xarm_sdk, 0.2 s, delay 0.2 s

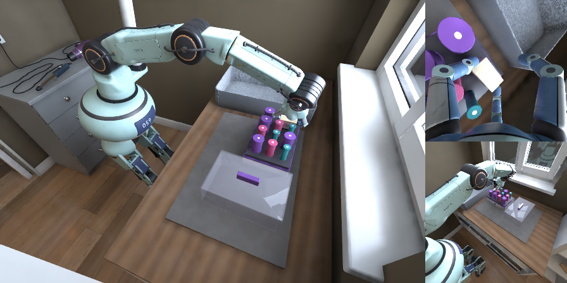R 666 133 118, -3 59 -81, 90 37 23, 76, tips 0 -43 147, 45 26 147, -37 23 146. Base. Camera 613 -547 638, -26 62 -74, 93 37 -1
arm.set_servo_cartesian([666.0, 133.3, 118.4, 163.9, -32.8, 121.3])
arm.set_gripper_position(457)
arm.move_thumb(0.0, -43.0, 147.2)
arm.move_index(44.7, 25.6, 147.0)
arm.move_middle(-37.3, 23.4, 146.4)
base.move(0.0, 0.0, 0.0)

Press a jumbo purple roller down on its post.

arm.set_servo_cartesian([666.4, 133.2, 109.5, 163.9, -32.9, 121.4])
arm.set_gripper_position(369)
arm.move_thumb(0.0, -43.9, 146.2)
arm.move_index(44.4, 25.4, 147.0)
arm.move_middle(-37.3, 19.5, 146.4)
